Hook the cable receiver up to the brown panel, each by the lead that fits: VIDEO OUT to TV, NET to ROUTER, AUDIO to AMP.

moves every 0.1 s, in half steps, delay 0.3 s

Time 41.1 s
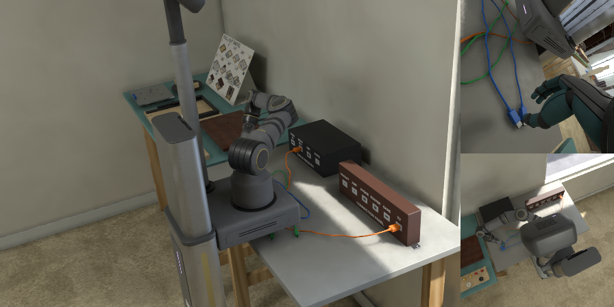C528 R488755724492600504454500411030t513518605i520560605m505561605e522695673

R502564500i500499500m500499500
R502578500500496500500t500507499i500497500m500497500
R502566500t499500500i500501500m500499500
R502550498t500504500i500498500m500498500
R502540498t500499500i500499500
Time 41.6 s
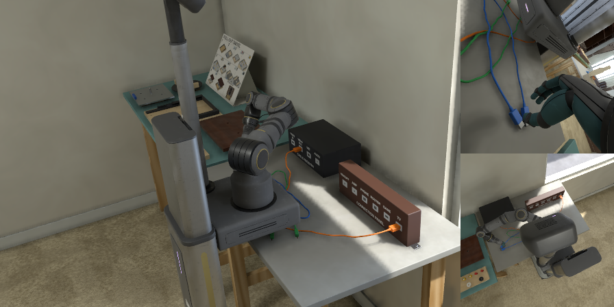C528 R488759724492600504455500411027t513520605i520559605m505560605e522697673

R502532498t500503500i500498500
R500524498t500498500
R500516498
hold
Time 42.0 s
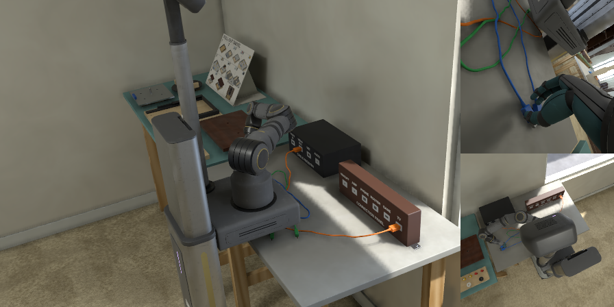C528 R488769724492600504455500411022t513523604i520558605m505558605e521702674

hold
hold
hold
Rt500505500i500495500m500496500
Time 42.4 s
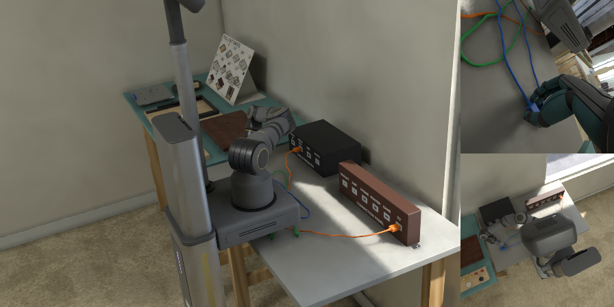C528 R488772724492600504455500411023t513522604i520557605m505557605e520703675

Re502506498
R502498500500502500500i500495500m500496500
Rt500504500i500495500m500495500
Rt500504500i500495500
Rt500501500m500495500
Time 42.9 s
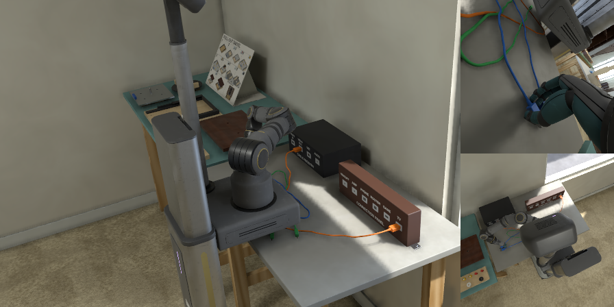C528 R488772724492600504455500411017t513525604i520553605m505555605e520704675

Rt500503499i500498499m500499499
Rt501508498i499497499m500498499
Rt501513496i499496498m500497498
R500496498m500496498
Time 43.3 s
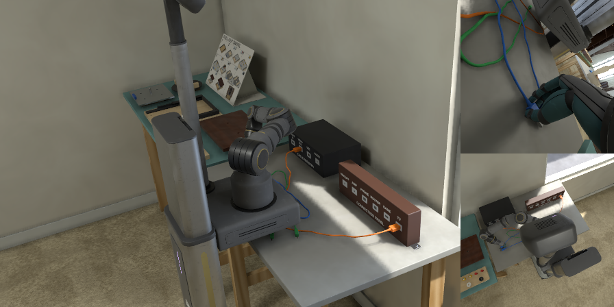C528 R488772724493600504455500411012t513526605i520550606m505551606e520704675

R502484496500498502500i499494498m500495498
R504466494m500494498
R511440487500510500500
R523418475500522500500
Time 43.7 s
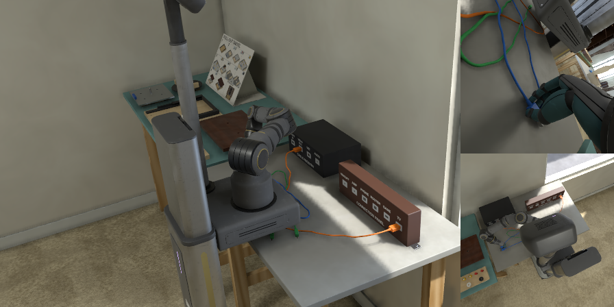C528 R488772724492600504455500411010t513528604i520550605m505551605e520704675

R539412456500536500500
R554416437500546500500e599444412
R569432420500550500500
R577448409498552500500
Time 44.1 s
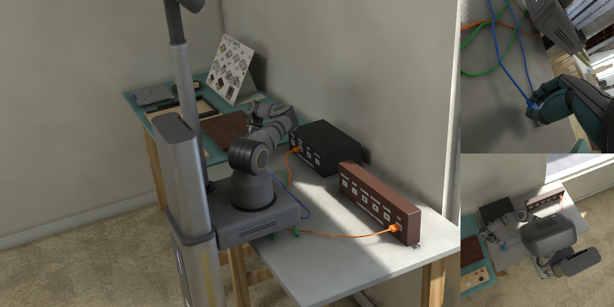C528 R489765723492600504451500413010t513528604i520549605m506551605e524700672

R582468403498552502500
R584482401498554502500
R586492399500554502500
R584496397500554500500
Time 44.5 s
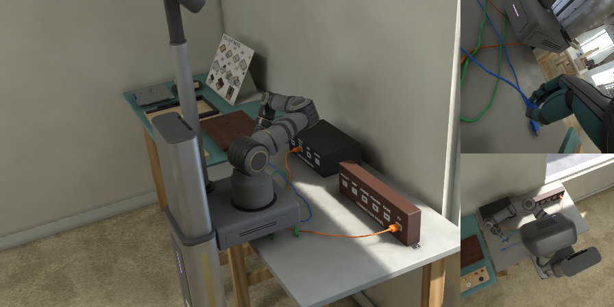C528 R499753712494600507431501428010t512528604i520549605m506551605e540691657

R584500395498554500500e529478348
R582500393498552500500e515484347
R578500393498552500500e501486350
R576500391500552500500e483478351
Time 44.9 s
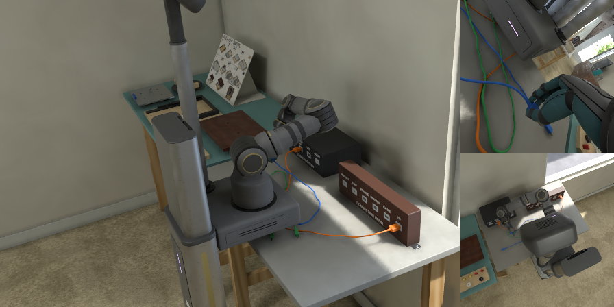C528 R512751697495600509413500451010t512528604i520549605m506551605e550685634

R572500390500554500500t502511497m499494497e469478356
R569502388498554500500e458480360
R567502386498554500500
R567502386498552500500
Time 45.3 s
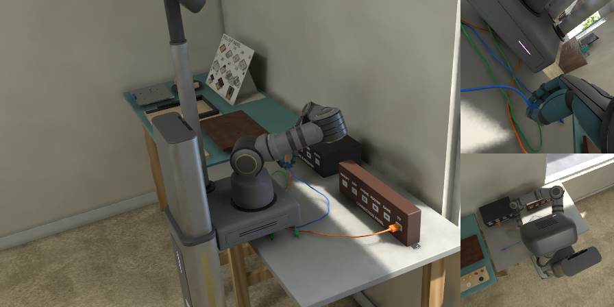C528 R525751681498600509403500478010t512528604i520549605m506551605e552682610

R563502384500552500500
R561502382500552500500
R557502380500552500500
R557502380498554500500
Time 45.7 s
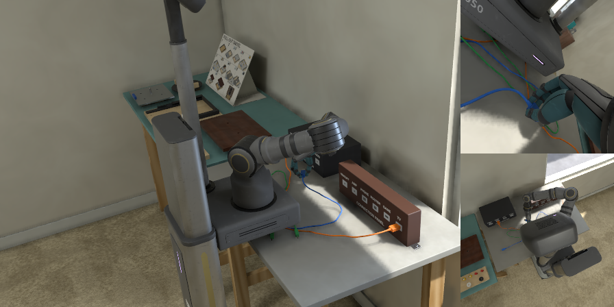C528 R536752663501600509400500507010t513528604i520549605m505551605e544679588

R555502381498554500500
R557502382498554500500
R557504382500552500500e425504450
R561508384500552500500e435510458
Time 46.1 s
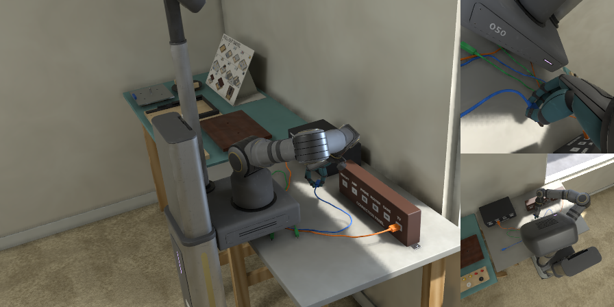C528 R545752644503600509406500535010t513528604i520549605m505551605e531677572

R565514388500552500500e448518465
R570518396498552500500
R569524418498548500500
R563526442498542500500
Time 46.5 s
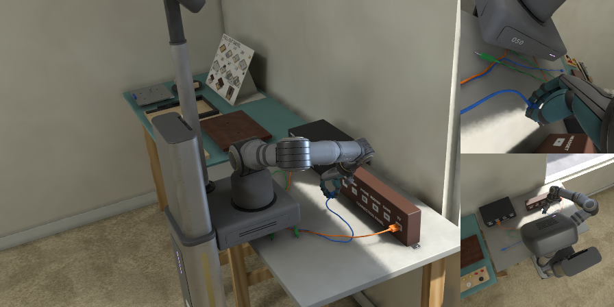C528 R555753626505600508420500561010t513528604i520549605m505551605e518677563

R546524469500532500500
R531518486500520500500
hold
hold
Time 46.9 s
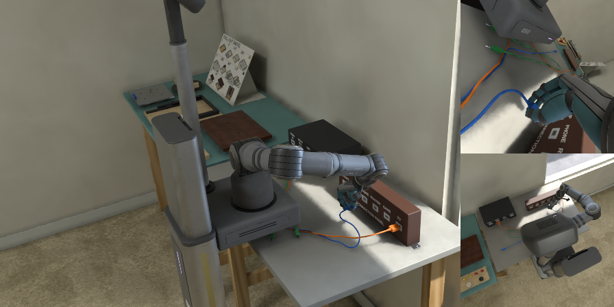C528 R565756612507600506439500580010t513528604i520549605m505551605e515680560

hold
R502500502
hold
hold
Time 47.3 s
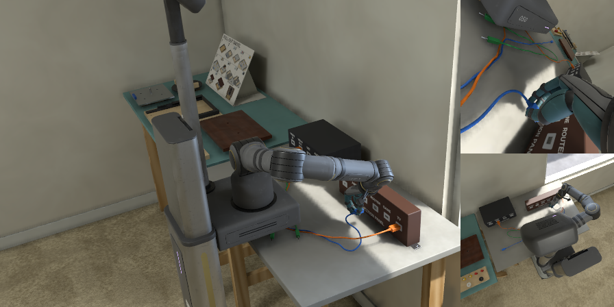C528 R569758610507600505447499585010t513528604i520549605m505551605e515682560

R516506507498502502500
R533512512496504506500
R541512516
R539508516496502504500
